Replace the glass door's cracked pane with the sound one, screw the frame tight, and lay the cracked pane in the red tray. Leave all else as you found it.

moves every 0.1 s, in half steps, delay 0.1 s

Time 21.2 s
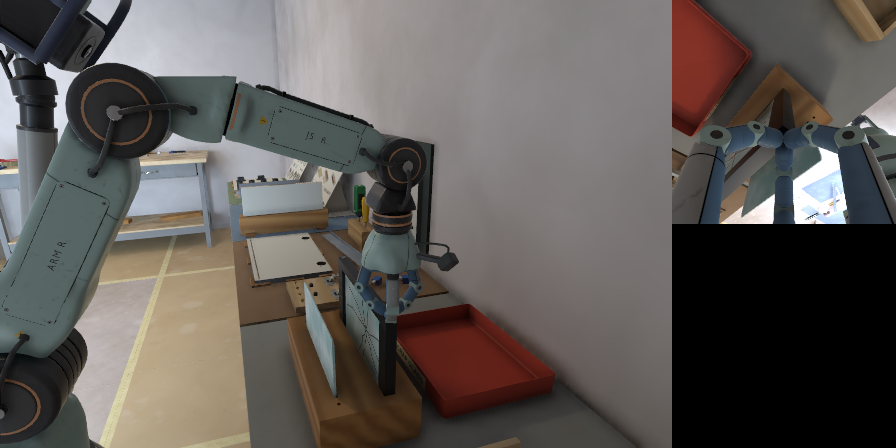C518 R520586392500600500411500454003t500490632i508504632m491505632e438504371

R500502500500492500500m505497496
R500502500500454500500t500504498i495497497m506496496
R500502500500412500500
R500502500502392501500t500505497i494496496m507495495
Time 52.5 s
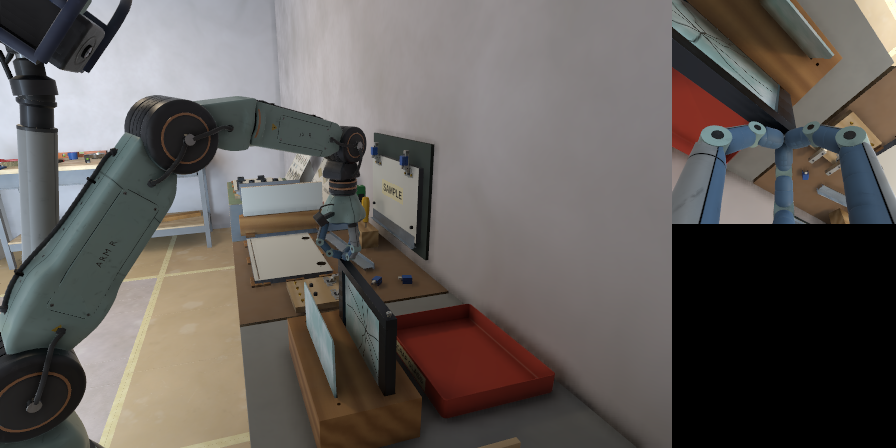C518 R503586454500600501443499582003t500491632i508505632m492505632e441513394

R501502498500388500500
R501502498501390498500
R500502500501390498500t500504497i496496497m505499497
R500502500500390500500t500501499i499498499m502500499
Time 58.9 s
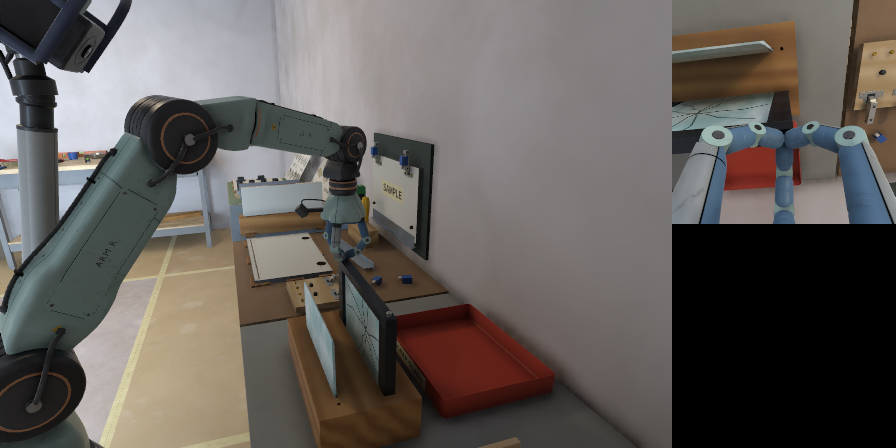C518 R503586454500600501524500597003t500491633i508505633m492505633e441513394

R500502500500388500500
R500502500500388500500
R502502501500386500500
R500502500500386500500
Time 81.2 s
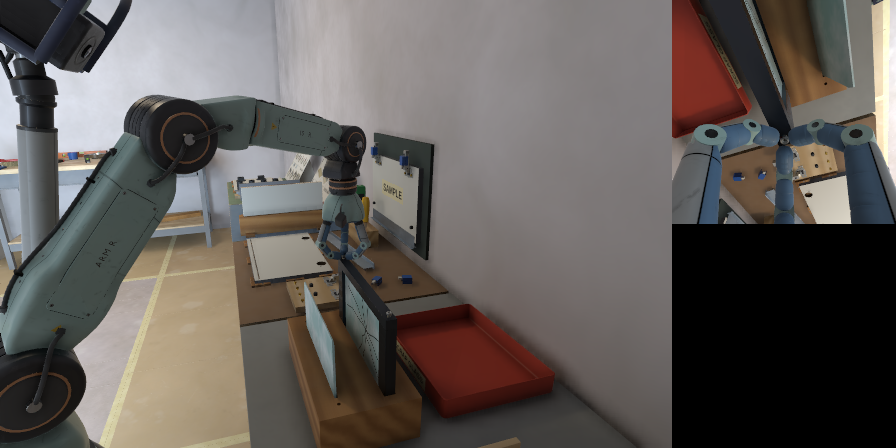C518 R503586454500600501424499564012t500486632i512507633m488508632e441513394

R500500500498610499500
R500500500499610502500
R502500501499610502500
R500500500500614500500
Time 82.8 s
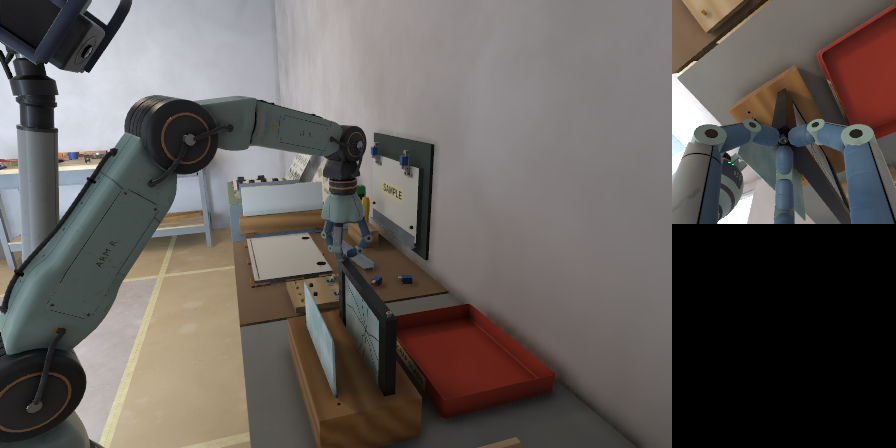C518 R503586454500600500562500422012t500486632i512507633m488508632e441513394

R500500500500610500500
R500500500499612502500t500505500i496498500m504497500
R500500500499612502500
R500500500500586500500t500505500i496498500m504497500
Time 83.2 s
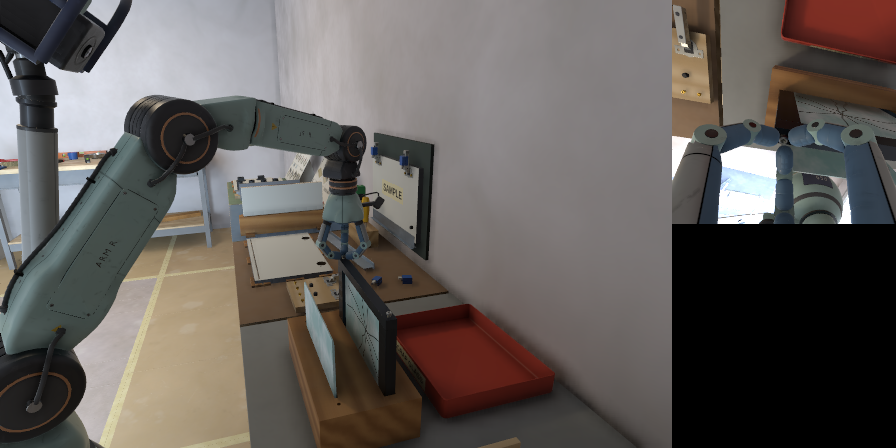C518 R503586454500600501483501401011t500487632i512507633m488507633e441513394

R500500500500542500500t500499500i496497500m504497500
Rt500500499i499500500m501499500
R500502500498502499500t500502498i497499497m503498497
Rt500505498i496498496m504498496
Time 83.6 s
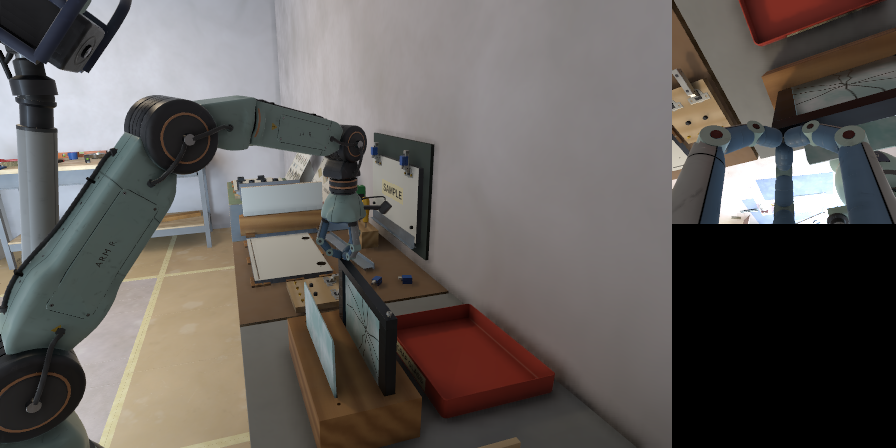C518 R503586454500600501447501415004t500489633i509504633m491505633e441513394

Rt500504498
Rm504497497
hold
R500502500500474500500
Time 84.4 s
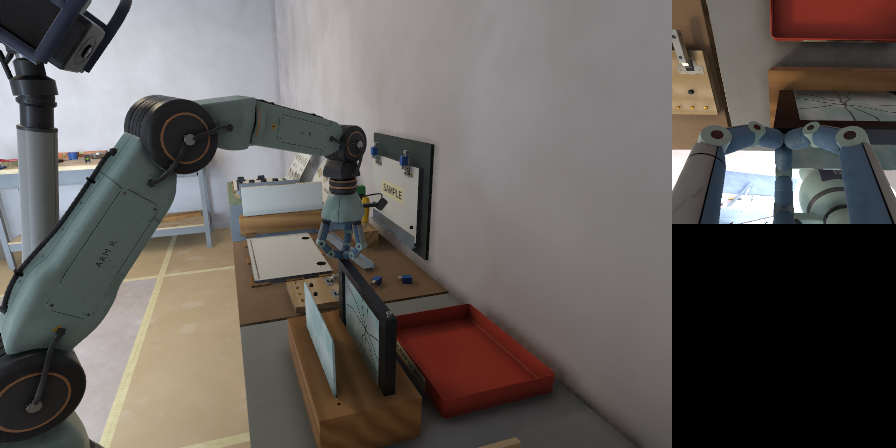C518 R503586454500600501486501401003t500490632i508505632m491505632e441513394

R500502500500386500500t500505497i495495496m507496495
R500502500500386500500
R500502500500386500500
R500502500502388501500
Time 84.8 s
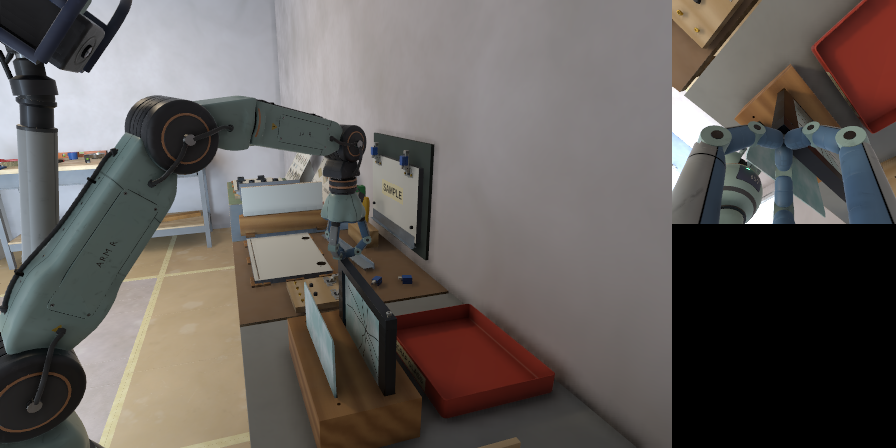C518 R503586454500600500565500424003t500490632i508505632m491505632e441513394

R501502498502386501500
R501502498500386500500
R501502498501388498500
R500502500500386500500
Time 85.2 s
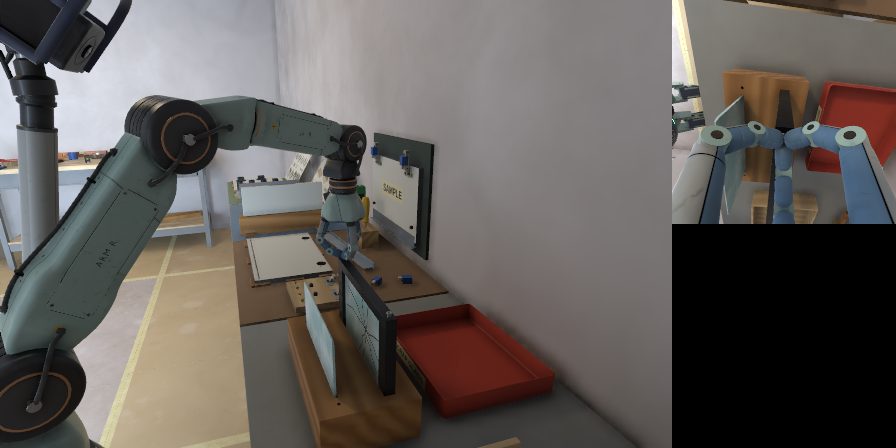C518 R503586454500600500600500497003t500490632i508505632m492505632e441513394

R501502498500386500500
R501502498500386500500
R501502498500388500500
R501502498500388500500
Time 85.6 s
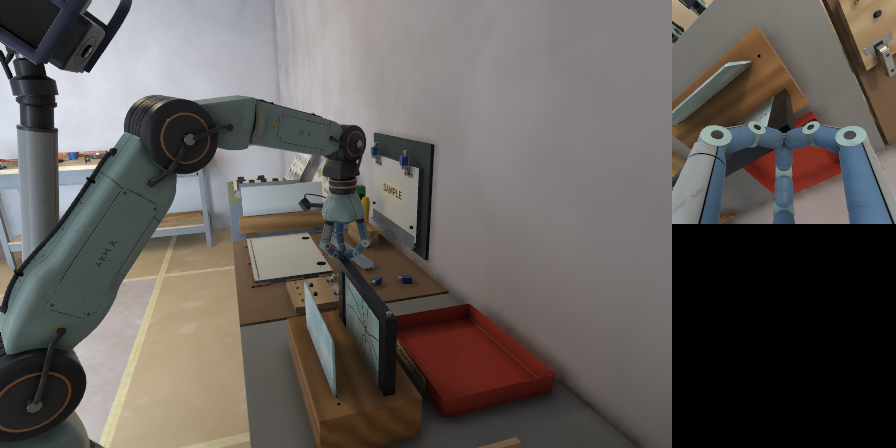C518 R503586454500600500569500573003t500490632i508505632m492505632e441512394

R501502498502388501500
R501502498500388500500
R502502501500386500500
R502502501500388500500
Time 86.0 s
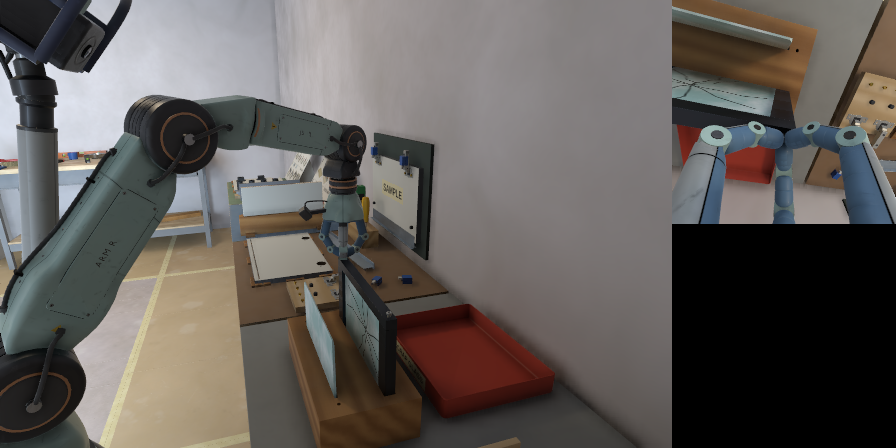C518 R503586454500600501492499600003t500490632i508505632m492505632e441512394

R500502500500386500500
R500502500501390498500
R500502500502388501500
R500502500502386501500
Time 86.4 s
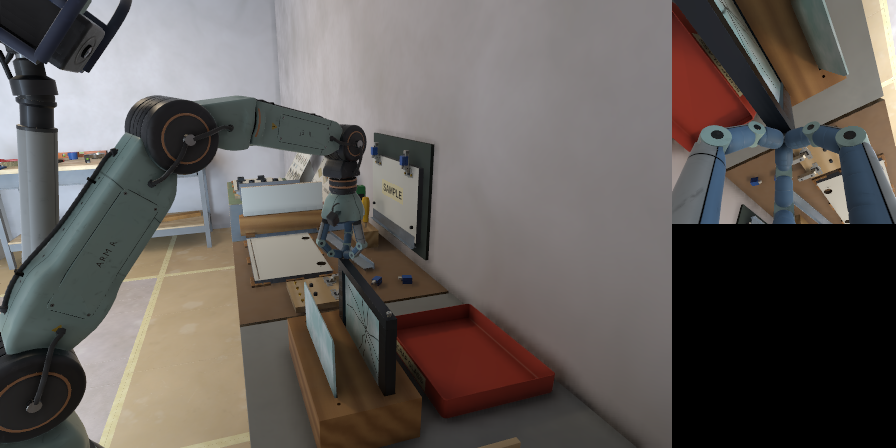C518 R503586454500600500422500562003t500490632i508505632m492505632e441513394

R500502500501388498500i495494495
R500502500501390498500t500502499i497497498m504498498
R500502500500388500500t500501500i499500500m501500500
R502502501500414500500t500498500i502501500m498501500
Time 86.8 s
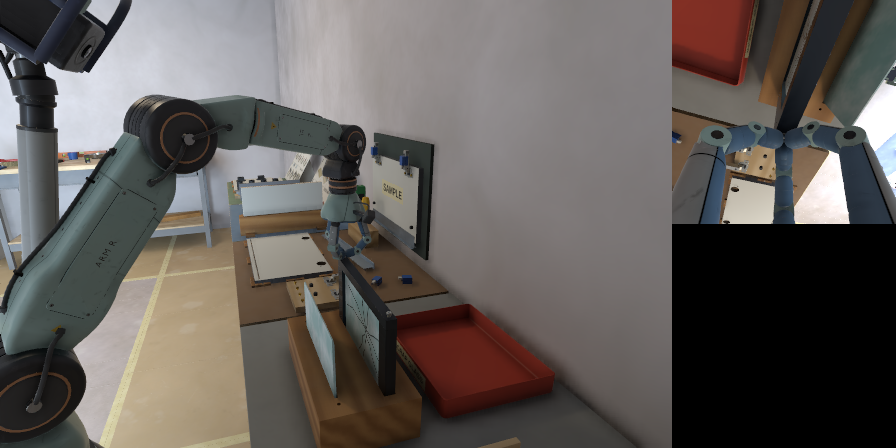C518 R503586454500600501402500482003t500490632i508505632m492505632e441512394

R502502501500456500500t500496500i503502500m496502500
R500498500
R500488500i502501500
R500480500i502501500
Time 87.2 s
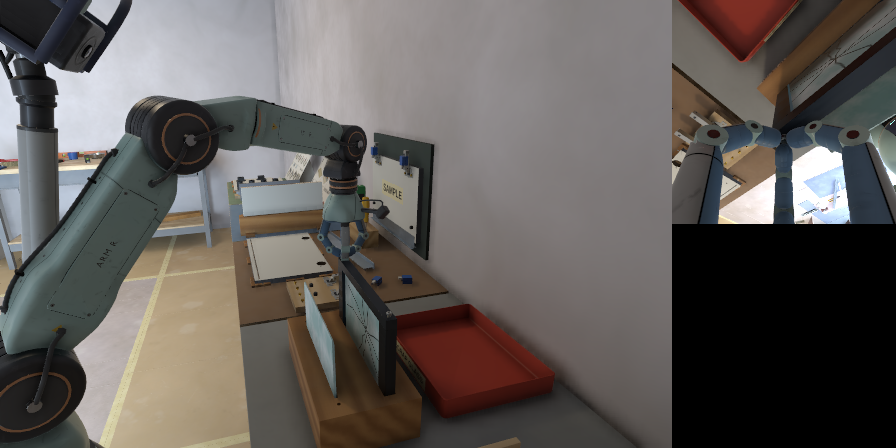C518 R503586454500600500416500446009t500487632i510507632m489506632e441513394

R500472500
R500476500
hold
R500498500
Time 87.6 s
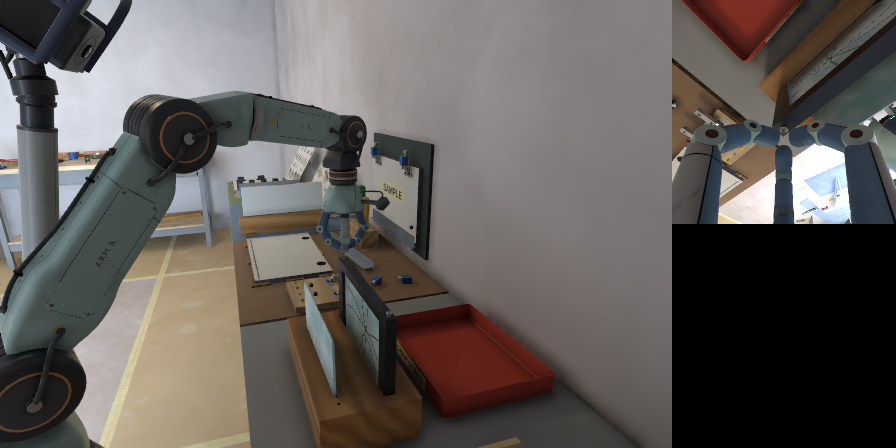C518 R503581454500600500416500446011t500486632i512507632m488507633e441512394

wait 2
Rt500497503i503501503m498502502
Rt500483512i515508512m485509512
Rt500460517i536520517m464521517
Rt500448512i546526512m454527512
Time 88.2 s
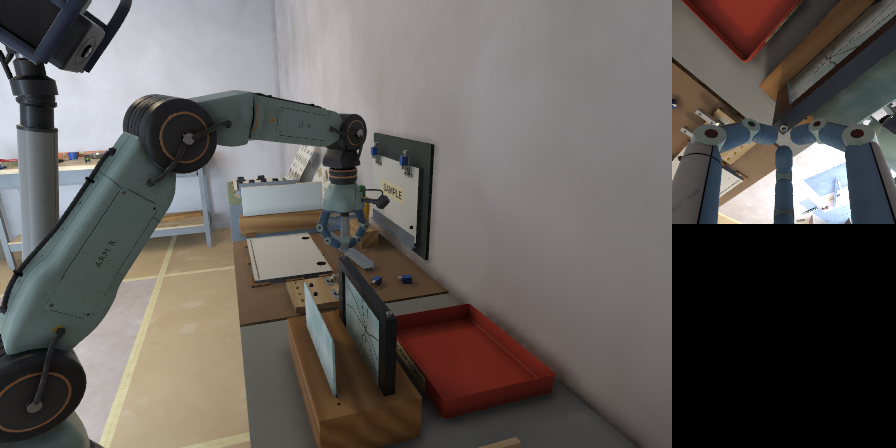C518 R503580454500600500416500446021t500481637i516509637m484509637e441512394

Rt500452503i541524503m459524503
Rt500469497i528516497m472516497
hold
hold
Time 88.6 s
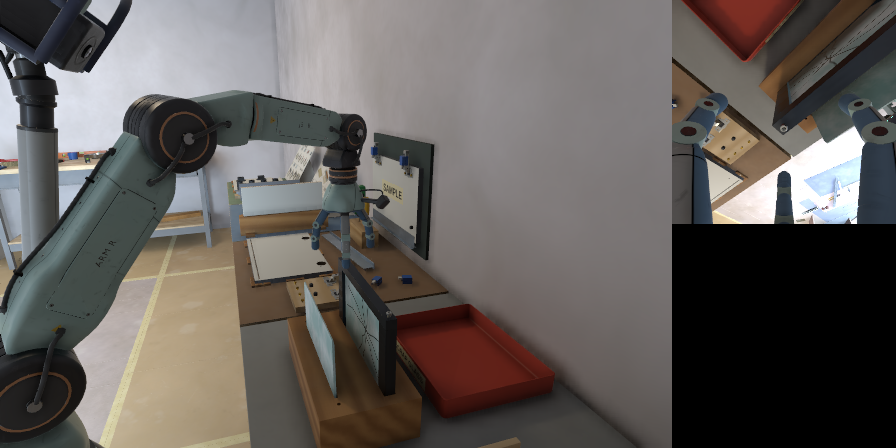C518 R503580454500600500416500446135t500423648i565538648m435538649e441512394

hold
R503500491500528500500t500512500i490494499m510494499
R509500482500558500500t500515500i490494500
R512498474500582500500i491495499m509495499
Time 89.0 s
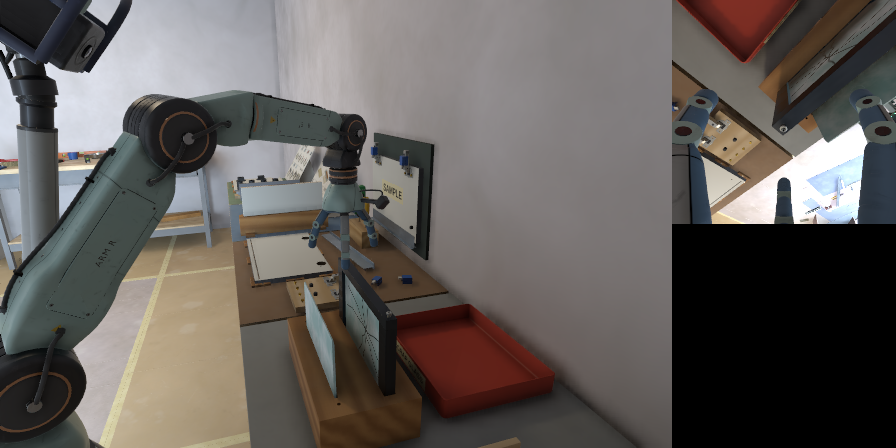C518 R503581454500600500412500453141t500421647i568539647m432539647e441512393

R512498473500594500500t500506499i491495499m509495499
R510498474500588500500t500504500i490494500m510494500
R508500479499570502500t500504500i489494500m511494500
R506500489499542502500t500506500i489494500m511494500
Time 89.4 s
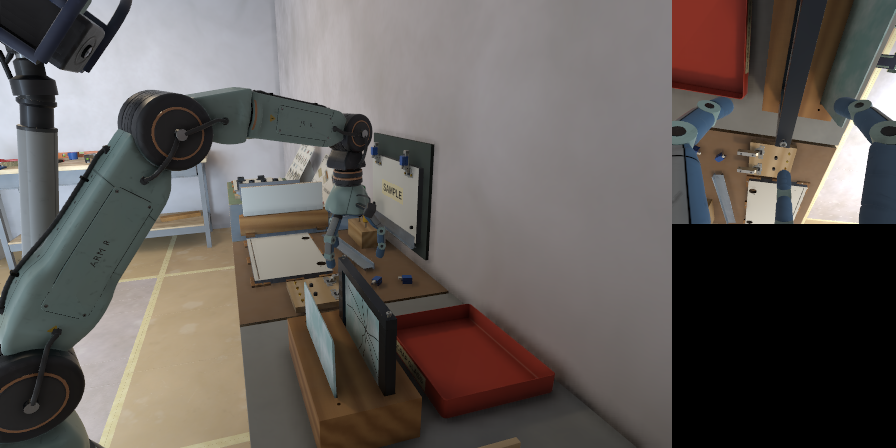C518 R506580448500600501401500514111t500435647i555531646m445532646e440511390

R503500497t500507500i489494500m511494500
Rt500508500i489494500m511494500
Rt500508500i490494500m510494500
Rt500509500i496497500m504497500
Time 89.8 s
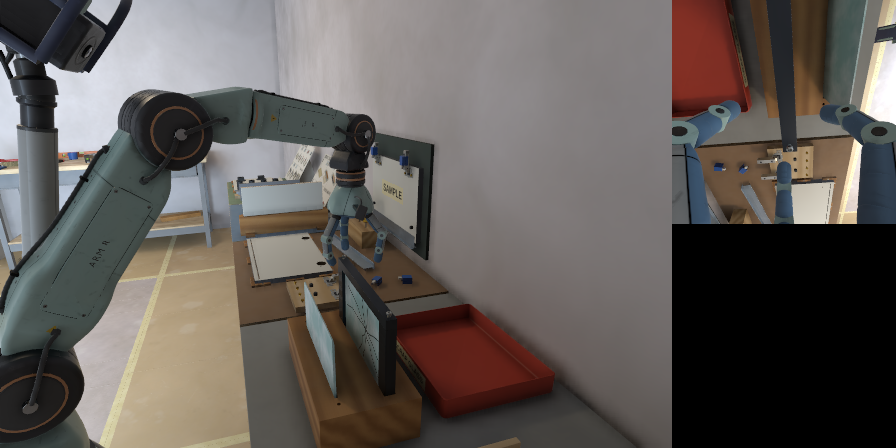C518 R507580447499600501405499532086t500443647i542524646m458524646e441511390

Rt500509500i496498500m504498500
Rt500511500
Rt500501500i495497500m505497500
Rt500504499i491495498m509495498
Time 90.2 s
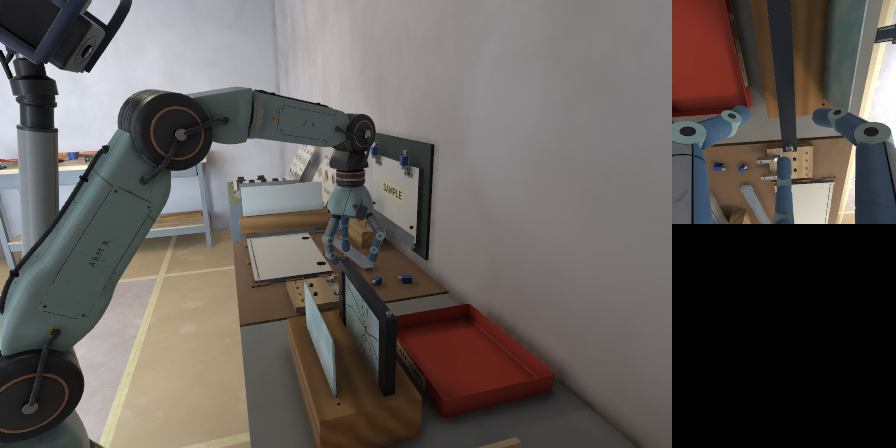C518 R507580447499600501405499532070t500454647i536521647m464521647e441511390

R501500496500514500500t500502500i498499500m502499500
R505500487500542500500t500508499i496498499m504497499
R508498477500570500500t500503500i505503501m495503501
R510498472500590500500
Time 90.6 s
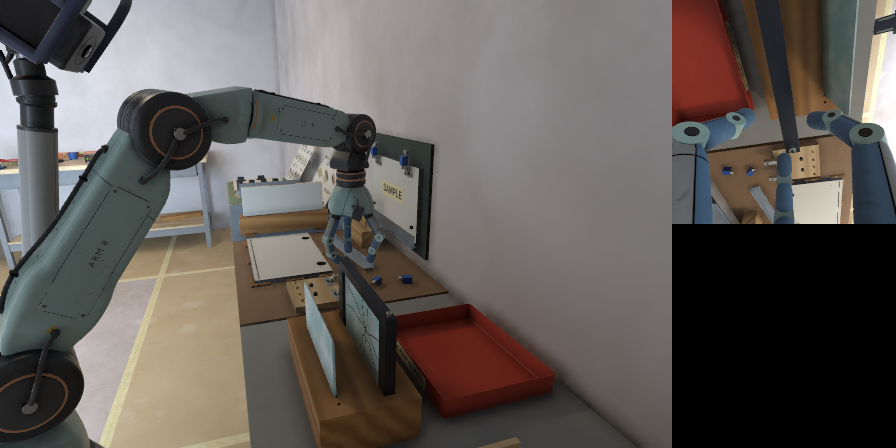C518 R507580445499600501411499545059t500459646i531518646m469518646e441510389

R514500469498600499500
R514500467497606501500m498501500
R514498467500608500500
R514498469500606500500
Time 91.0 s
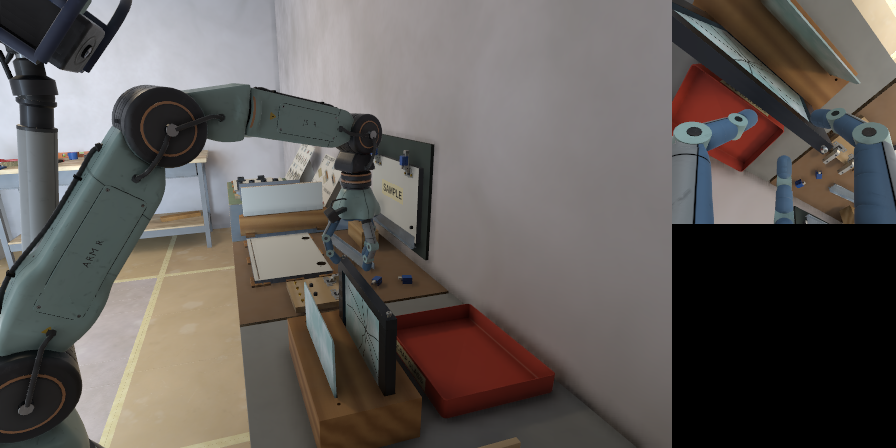C518 R510580439500600501464499593064t500460646i535520647m465520647e440509386

R514498469500608500500
R514498467499610502500
R514498467499608502500
R514500467498606499500
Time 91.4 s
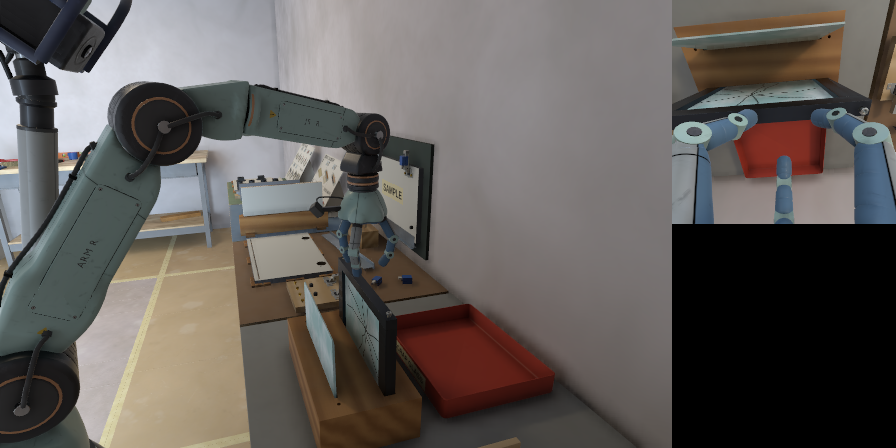C518 R513579432500600501542499591064t500460646i535520647m465520646e440508383

R511500470498598499500
R510498474500586500500
R507498481500562500500
R503500491500532500500
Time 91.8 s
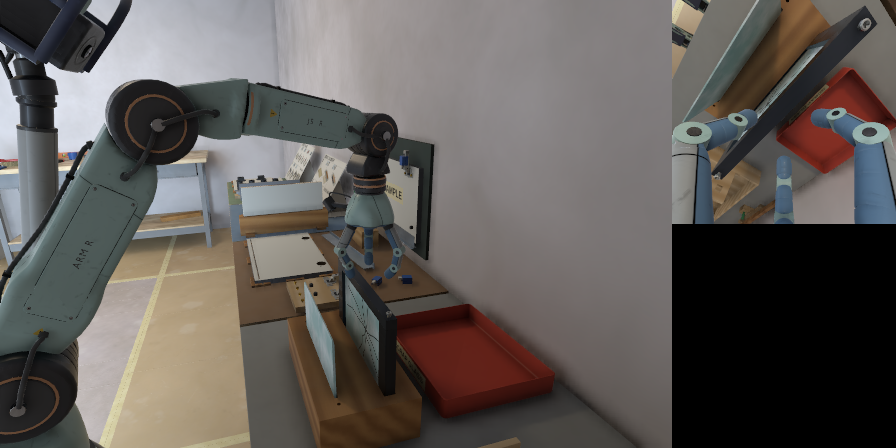C518 R515579425500600500592499540064t500460646i535520647m465520646e440507381

hold
hold
R500512504499498502500
R500526506
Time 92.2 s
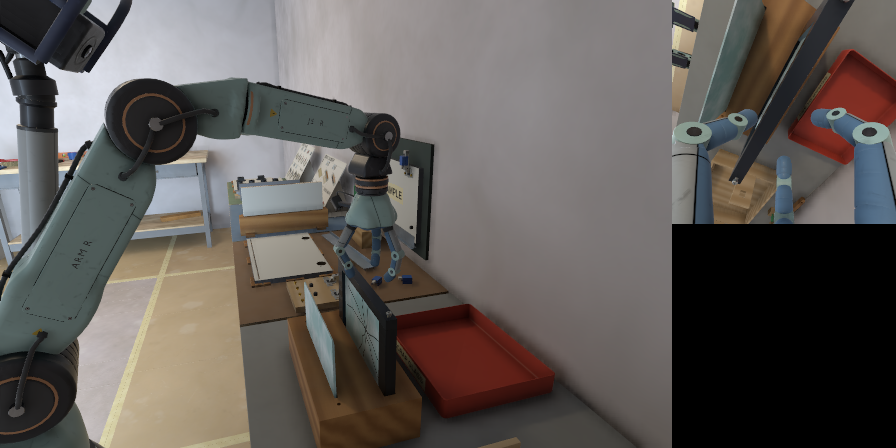C518 R516579424501600500597499526064t500460646i535520647m465520646e440507380

R500530504498498499500
R499526502t500505500i495497500m505497500
R498522499t500511500i490494500m510494500
R500518500t500511500i490494500m510494500
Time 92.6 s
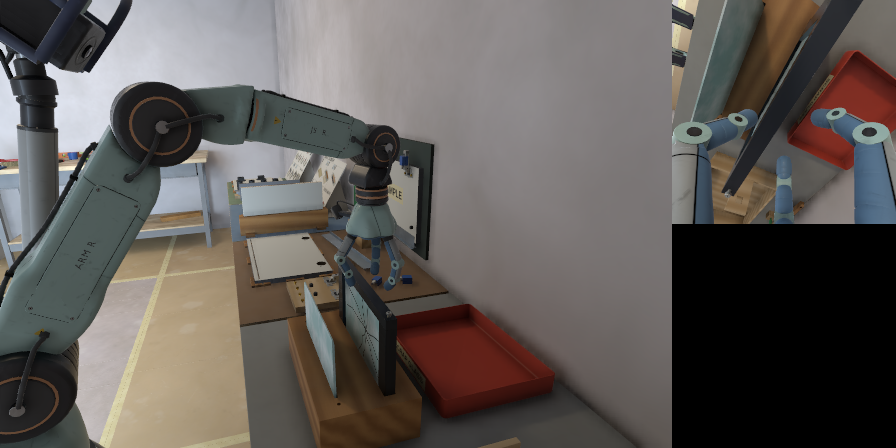C518 R516585425500600499596500527062t500461646i534520647m466520646e441508381

R500512500t500511500i490494500m510494500
Rt500497500i490494500m510494500
Ri489494500m510494500
Ri495497500m504497500
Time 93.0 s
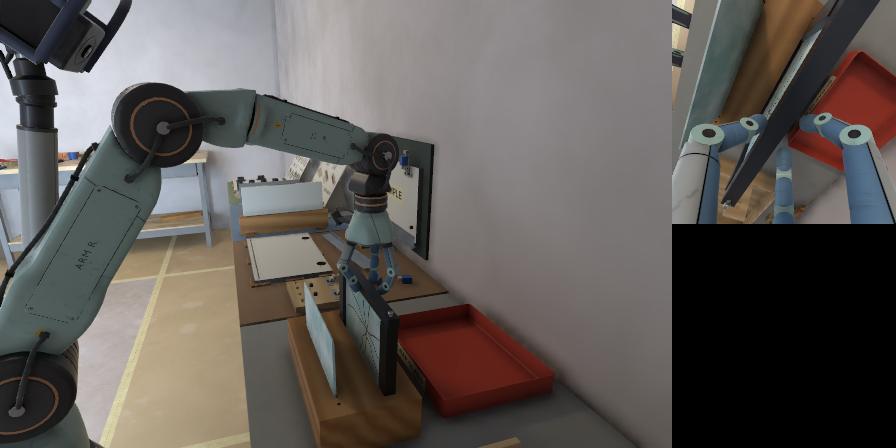C518 R516587425500600499596500527037t500471647i522513647m478513647e442508382

Rt500498500i495497500m505497500
Ri495497500m505498500
Rm505498500
Ri495497500m505497500
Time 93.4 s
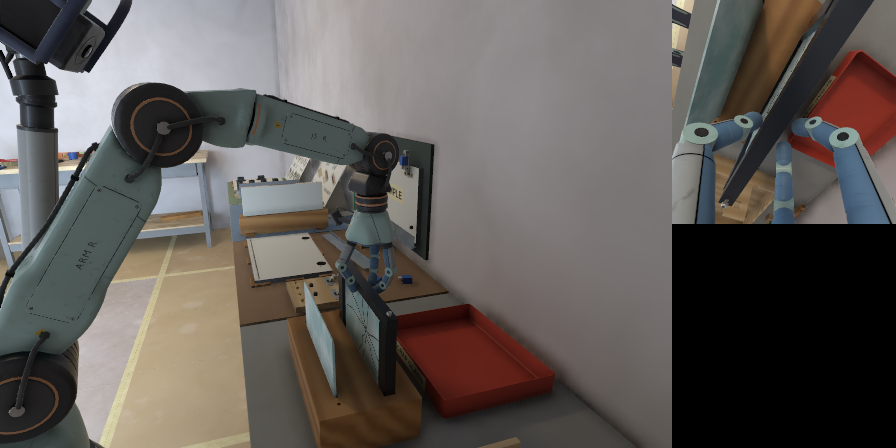C518 R516587425500600499596500527029t500466646i515509647m485509647e442508382

Ri495497500m505497500
Ri495497500m505497500
Ri495497499m505497499
Ri494497499m505497499
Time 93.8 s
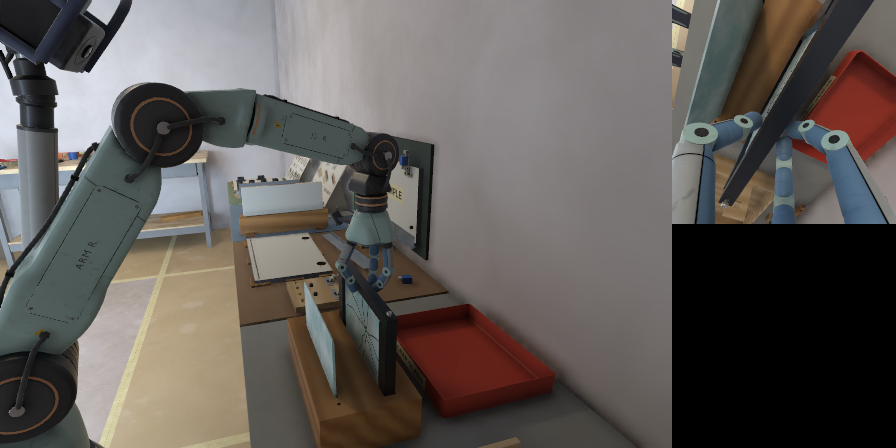C518 R516587425500600500596500527021t500466647i509505647m491506647e442508382

Rt500501500i498499499m502499499
Rt500506499i493496496m506496496
Rt500505500i497499500m504498500
Rt500502500
